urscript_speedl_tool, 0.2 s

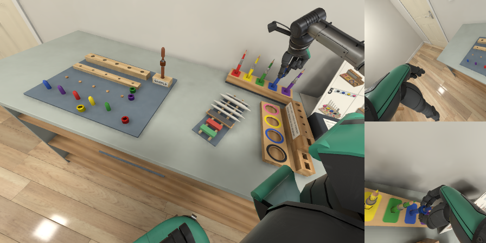R 471 289 556, 8 99 -11, 75 1 66, 15, tips 15 32 124, 24 63 125, 7 62 125, -10 40 60, -21 40 54. L -450 -86 94, 0 100 0, 76 0 -65, 96, tips 15 12 123, 21 -106 124, 4 -106 125, -13 -107 122, -28 -104 102. Base. Head -32 39. Camera 1203, 9 76 64, 99 -12 0

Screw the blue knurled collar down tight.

speedl(in_tool([-0.002, 0.004, -0.003, 0.26, -0.02, 2.04]), a=5) # right
rq_move(254) # right
set_thumb([0.000, 0.000, 0.000]) # right
set_index([0.000, 0.000, 0.000]) # right
set_middle([0.000, 0.000, 0.000]) # right
set_ring([0.000, 0.002, -0.007]) # right
set_little([-0.001, 0.001, -0.007]) # right
speedl(in_tool([0.000, 0.000, 0.000, 0.00, 0.00, 0.00]), a=5) # left
rq_move(0) # left
set_thumb([0.000, 0.000, 0.000]) # left
set_index([0.000, 0.000, 0.000]) # left
set_middle([0.000, 0.000, 0.000]) # left
set_ring([0.000, 0.000, 0.000]) # left
set_little([0.000, 0.000, 0.000]) # left
set_base([0.000, 0.000, 0.00])
set_head([0.00, 0.00])
